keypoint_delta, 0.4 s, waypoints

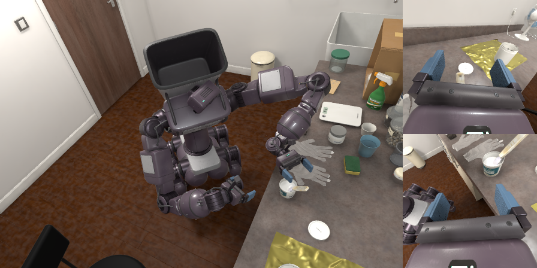R 56 1057 687, 73 38 57, 61 1 -79, 94. L 294 999 699, 44 2 -90, -90 1 -44, 94. Camera 1205, -9 71 70, 99 12 0

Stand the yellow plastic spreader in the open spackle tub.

R500500500 L499479500500501501500501501
